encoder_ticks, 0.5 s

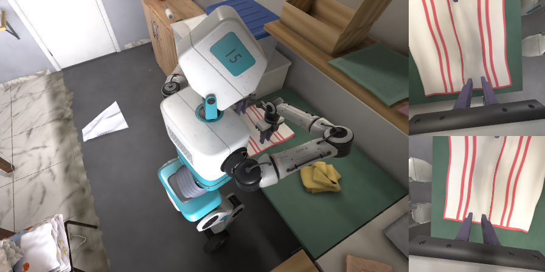R joints 103 22 -109 111 96 -72 4, 378 -57 480, 0 0 -100, 99 -13 0, 26. L joints 95 43 -102 114 89 -80 -26, 406 161 479, 1 0 -100, -99 13 -1, 26. Torso joints 287. Base. Camera -238 -435 1452, 32 49 -81, 81 -58 -4
3216,2300,802,3316,3137,1224,2094,26,3129,2532,887,3351,3065,1134,1753,26,287,0,0,2048

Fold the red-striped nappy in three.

3249,2288,806,3477,3123,1243,2264,30,3147,2636,883,3541,3052,1116,1840,30,287,0,0,2048
